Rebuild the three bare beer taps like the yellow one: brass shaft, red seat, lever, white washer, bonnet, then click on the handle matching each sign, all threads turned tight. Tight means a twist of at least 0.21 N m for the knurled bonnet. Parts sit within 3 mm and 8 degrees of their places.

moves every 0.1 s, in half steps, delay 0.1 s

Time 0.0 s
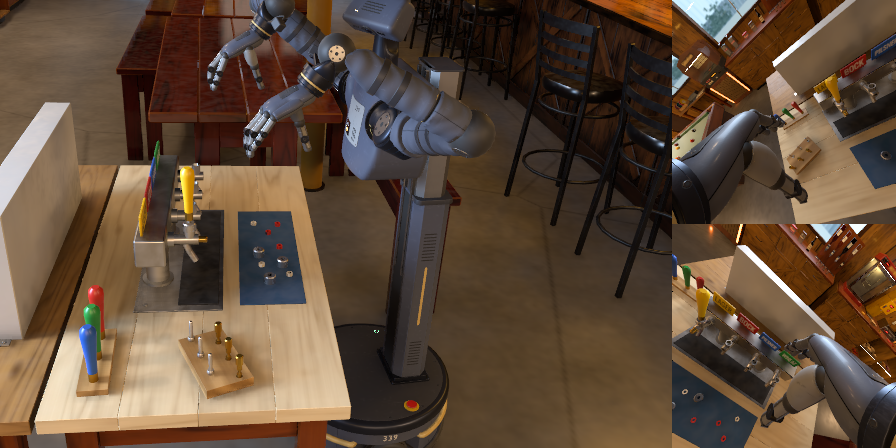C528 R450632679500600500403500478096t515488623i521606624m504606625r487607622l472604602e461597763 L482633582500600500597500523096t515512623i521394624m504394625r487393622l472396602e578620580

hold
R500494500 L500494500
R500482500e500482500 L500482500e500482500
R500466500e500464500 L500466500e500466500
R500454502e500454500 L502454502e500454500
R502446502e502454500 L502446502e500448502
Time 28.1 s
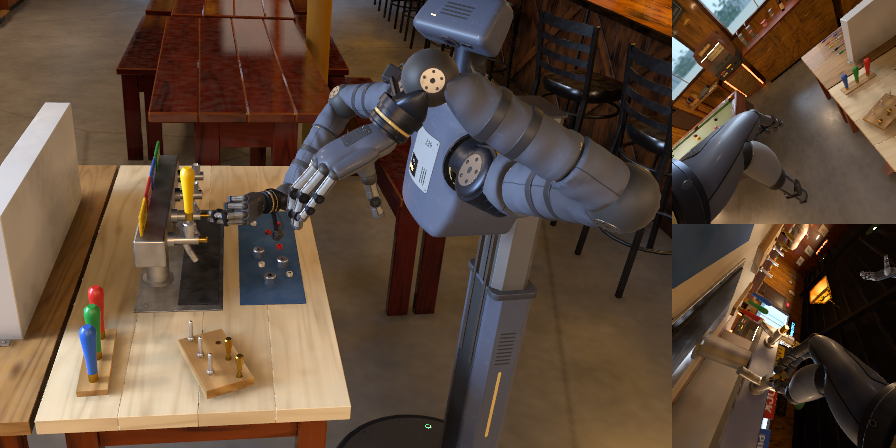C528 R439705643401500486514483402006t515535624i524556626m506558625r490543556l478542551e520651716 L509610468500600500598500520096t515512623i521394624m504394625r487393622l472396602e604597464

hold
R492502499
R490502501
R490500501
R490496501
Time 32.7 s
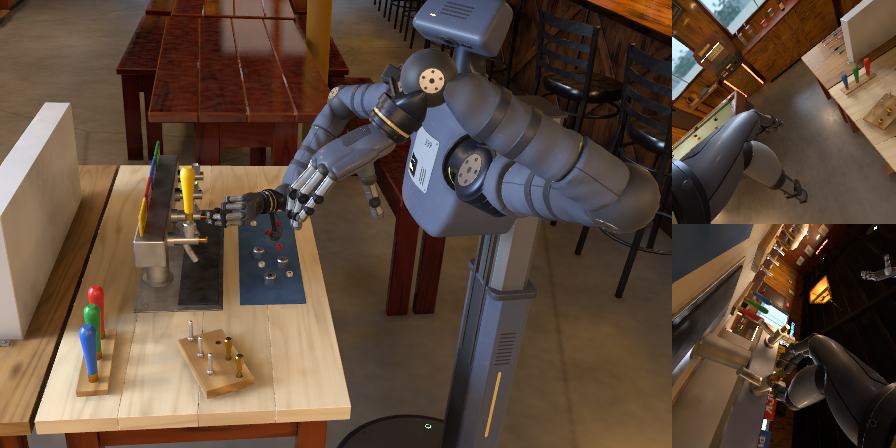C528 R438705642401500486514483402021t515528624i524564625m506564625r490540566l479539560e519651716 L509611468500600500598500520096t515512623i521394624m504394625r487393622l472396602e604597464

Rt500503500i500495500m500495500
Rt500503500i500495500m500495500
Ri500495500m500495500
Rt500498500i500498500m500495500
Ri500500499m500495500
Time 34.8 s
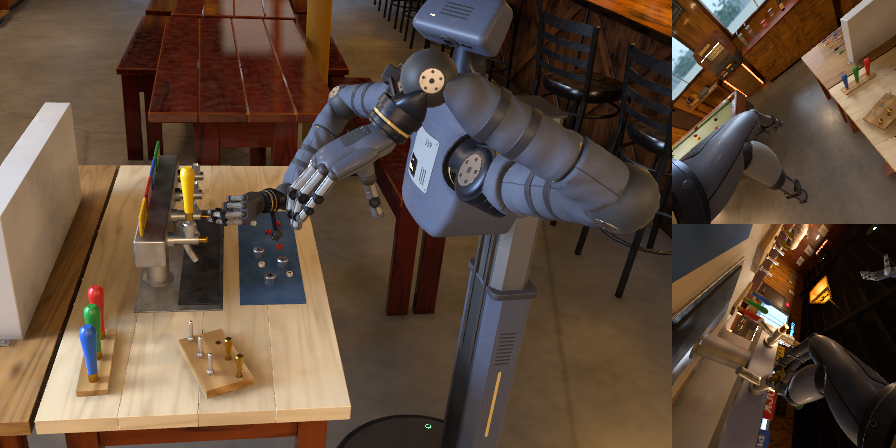C528 R438705643401500486514483403005t514533624i524557626m506550624r490541557l479541552e520651716 L509611468500600500598500520096t515512623i521394624m504394625r487393622l472396602e604597464

R496500500t503510497i498491497r500501499
hold
R498500500m500500499r500502499
R498500500
R498500502t503510497i498490497
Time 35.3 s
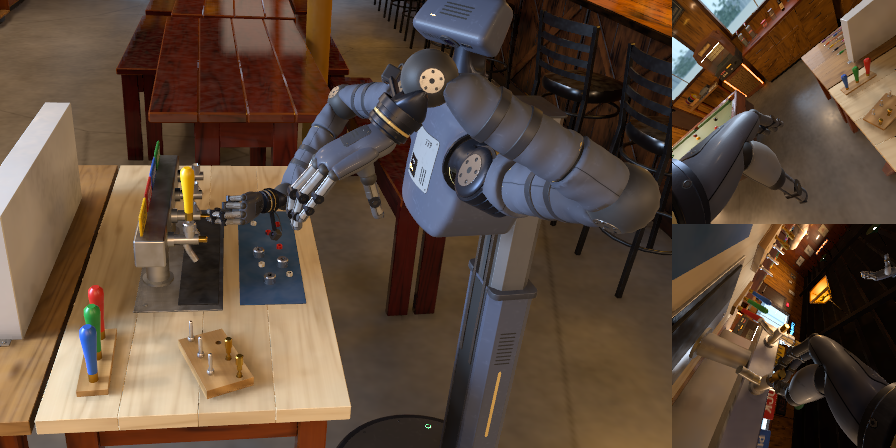C528 R438705643401500486514483403005t515533624i524557626m506550624r490543556l478541551e519651716 L509611468500600500598500520096t515512623i521394624m504394625r487393622l472396602e604597464

R498498502
Rt503511497
R498498500i497489496m500499500
R498498498t504513496m499498500
hold
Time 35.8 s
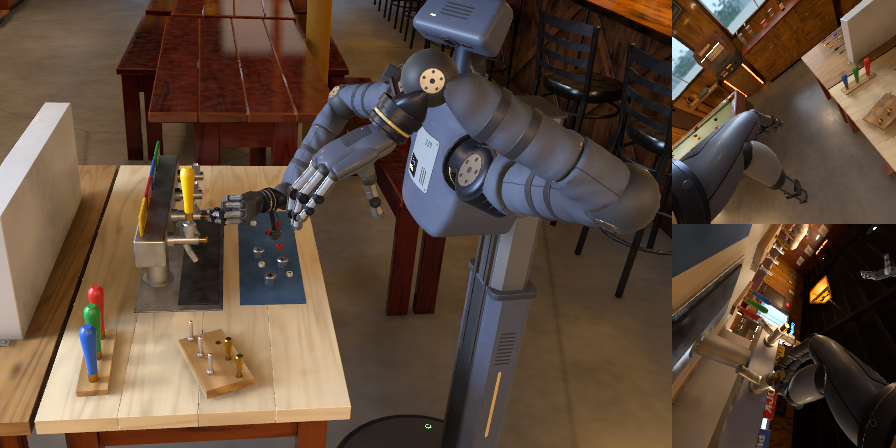C528 R437705643401500486514483402005t515534624i524557626m506550623r490543556l478541551e519651716 L509611468500600500598500520096t515512623i521394624m504394625r487393622l472396602e604597464

R500500498
R500502498m500500499
R500504500m500499499
hold
R498500502
R498498504
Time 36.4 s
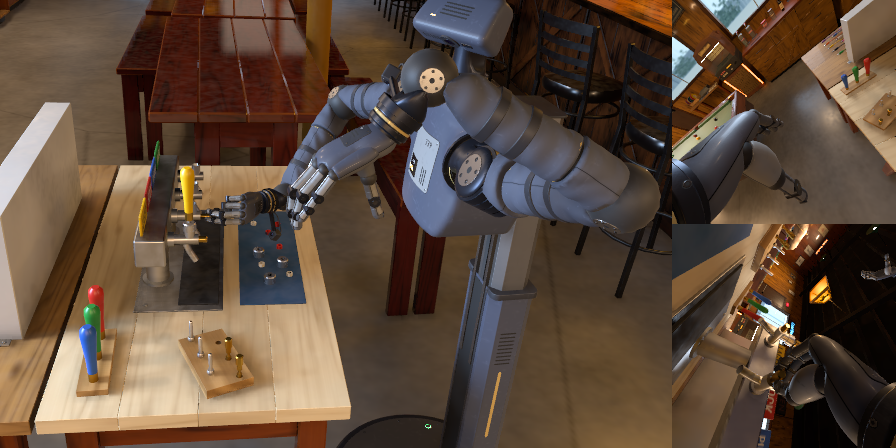C528 R437705643401499486514483403004t515534624i524557626m505548623r490543556l478541551e519651716 L509611468500600500598500520096t515512623i521394624m504394625r487393622l472396602e604597464

R498496502
R500494498
R500496496
R500500496
R500502496
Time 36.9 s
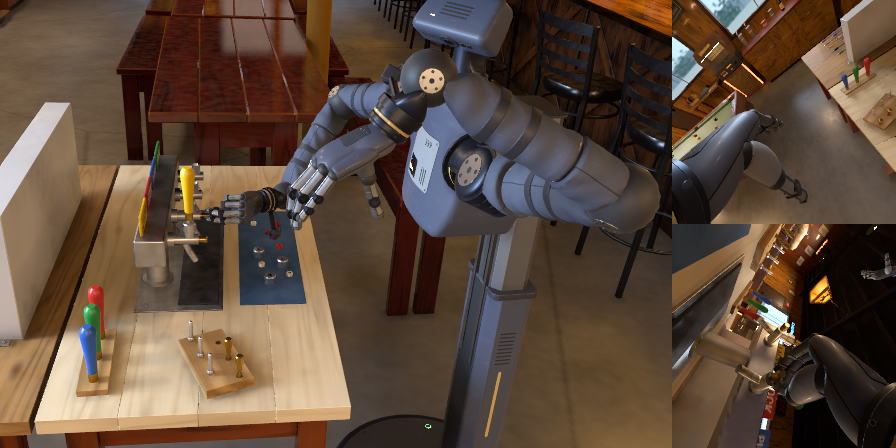C528 R437704643401500486514483402004t515533624i524557626m505548623r490543556l478541551e519651716 L509611468500600500598500520096t515512623i521394624m504394625r487393622l472396602e604597464

R498502498
R494500499
R490498499
R488498499
R492498501
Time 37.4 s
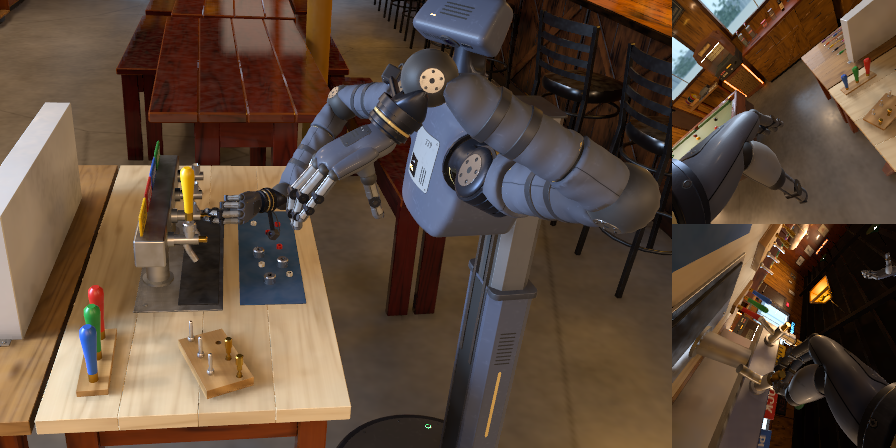C528 R436705643401500486514483403004t515533624i524557626m505548623r490543556l478541551e519651716 L509611468500600500598500520096t515512623i521394624m504394625r487393622l472396602e604597464

R496498502i498488495
R498498502
R498498500
R498498498
R496500496
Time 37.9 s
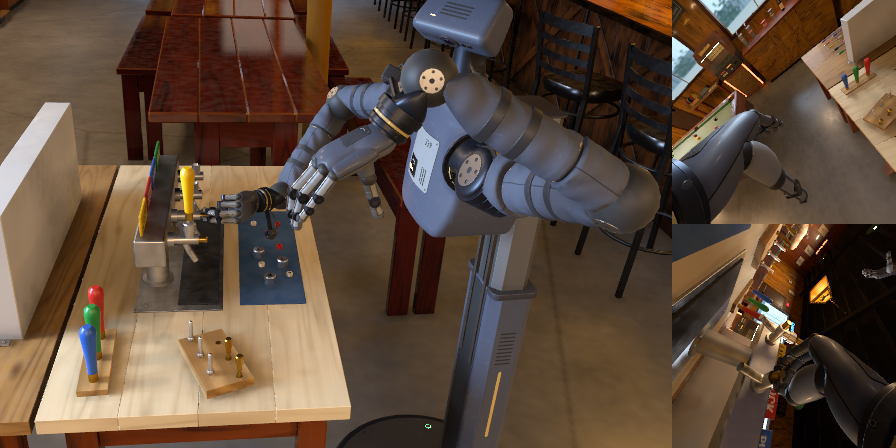C528 R435704643401500486514483403004t515534624i525557626m505548623r490543556l478541551e518651716 L509611468500600500598500520096t515512623i521394624m504394625r487393622l472396602e604597464

R496502498
R498504500
R498502502
R496500502
R496498502
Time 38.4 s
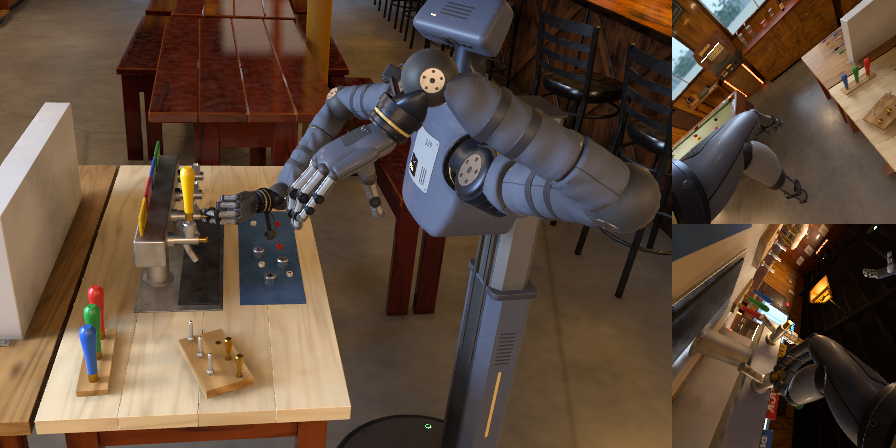C528 R434705642401499486514483403004t514533624i525556626m505548623r490543556l478541551e518652715 L509610468500600500598500520096t515512623i521394624m504394625r487393622l472396602e604597464

R496496502
R494498499
R494500499500500500500
hold
hold
hold
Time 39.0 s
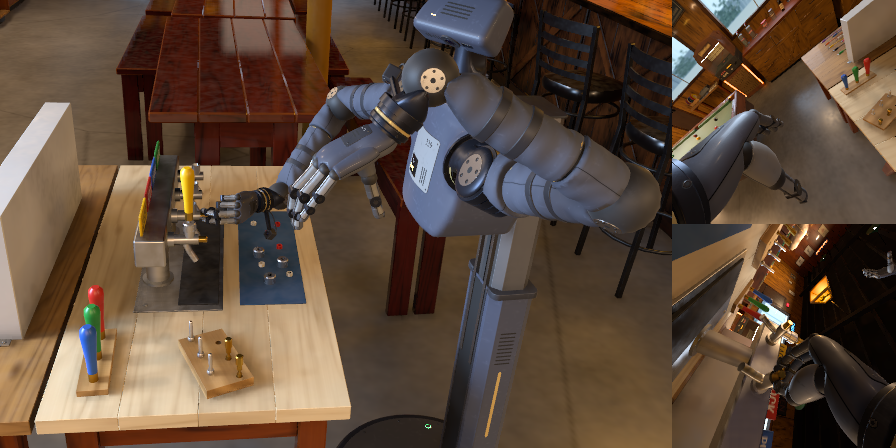C528 R434705642401500486514483403003t514534624i525556626m505548623r490543556l478541551e518652715 L509610468500600500598500520096t515512623i521394624m504394625r487393622l472396602e604597464

R496498500
R498498502t505513496
hold
R498498504
R496496502
R496496500
R496498498
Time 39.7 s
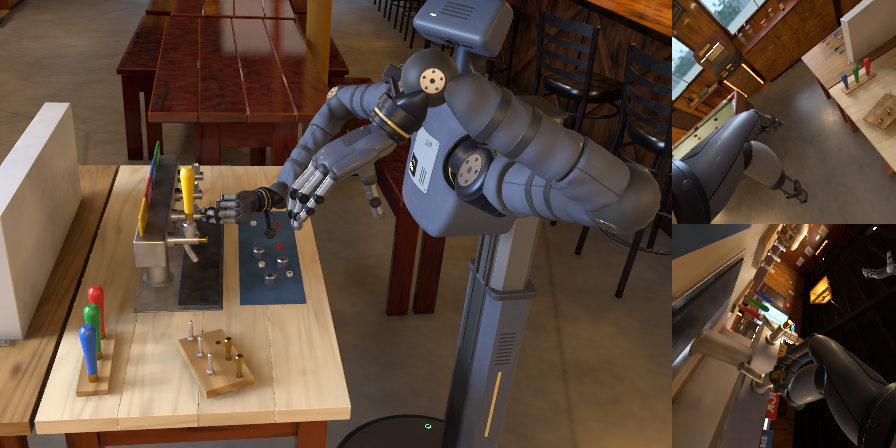C528 R434704643401500485514483403004t515534624i525557626m505548623r490543556l478541551e518651715 L509611468500600500598500520096t515512623i521394624m504394625r487393622l472396602e604597464

R494500497
R494502497
R494502499
R494502501
R492500503
R492498503
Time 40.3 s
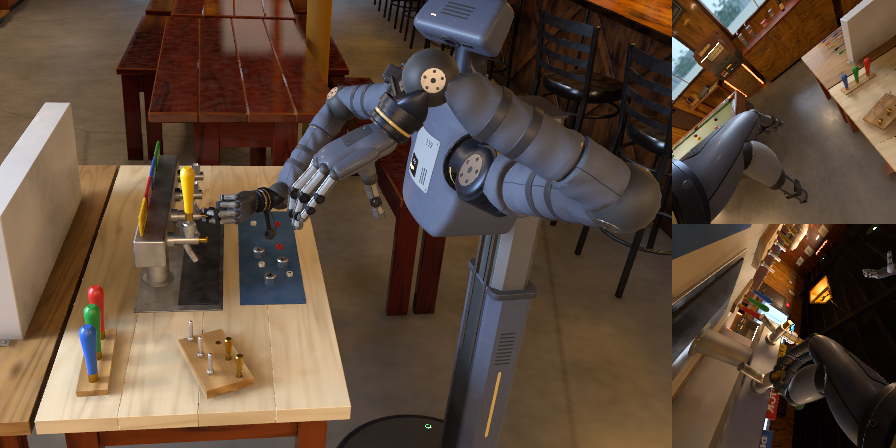C528 R434704642401500486514483403004t515533624i525557625m505548623r490543556l478541551e518652715 L509610468500600500598500520096t515512623i521394624m504394625r487393622l472396602e604597464

R492498501t506512496
R490498499
R490500499
hold
hold
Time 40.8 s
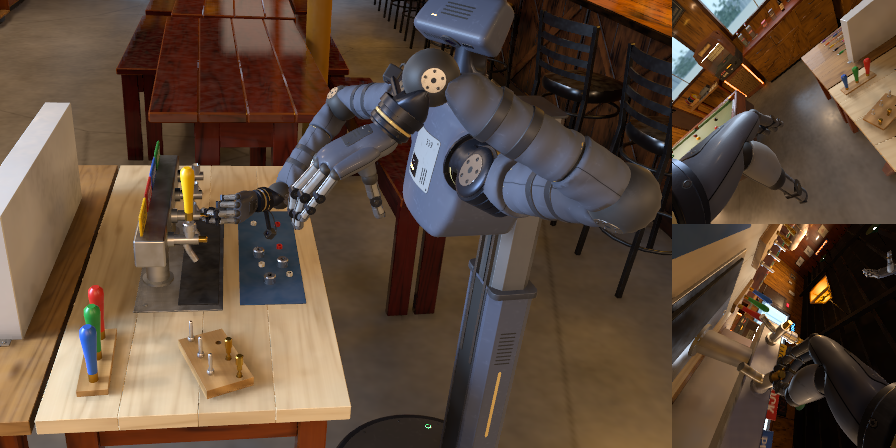C528 R434704642401500485514483403004t515533624i525556625m505548623r490543556l478541551e518652715 L510610468500600500598500520096t515512623i521394624m504394625r487393622l472396602e604597464

R498502500500500500500
hold
hold
hold
hold
R500500500
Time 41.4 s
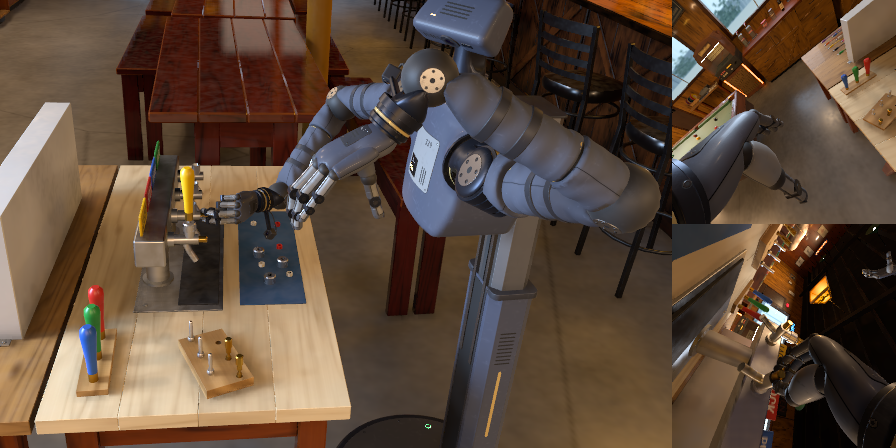C528 R434705642401500485515483403004t516533624i525556625m505548623r490543556l478541551e518652715 L509610468500600500598500520096t515512623i521394624m504394625r487393622l472396602e604597464

hold
hold
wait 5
Rt504511497i497489496
Rt502505499i499496499
Rt500499500i500501500m500501500
